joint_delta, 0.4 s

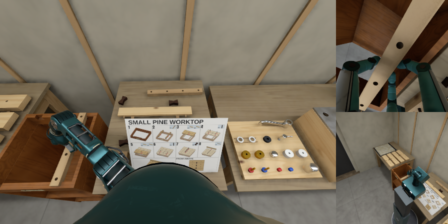R joints -49 38 68 27 -72 140, 411 459 62, 0 5 -100, -3 -100 -5, 35, tips 0 -39 153, 17 10 148, -17 10 148. Torso joints 684. Base. Camera 103 -3 748, 58 -3 -82, -6 -100 0

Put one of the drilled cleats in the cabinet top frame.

R500497479504522488485t500526491i488493493m512493493 B500500500
